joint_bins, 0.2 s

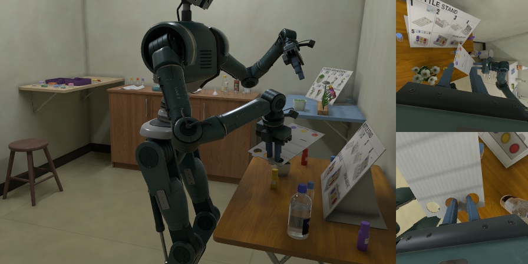R joints 28 34 -38 111 -124 95 -13, 404 -133 195, 3 30 -95, 88 -47 -11, 21. L joints 37 51 -9 119 -90 89 35, 443 212 446, 35 -63 -70, -28 -78 56, 38. Torso joints 471. Base. Camera 542 -1323 576, -32 92 -25, 94 33 2

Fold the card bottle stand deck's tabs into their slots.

159 112 123 95 150 129 77 0 138 116 107 118 125 134 165 87 128 128 128 128
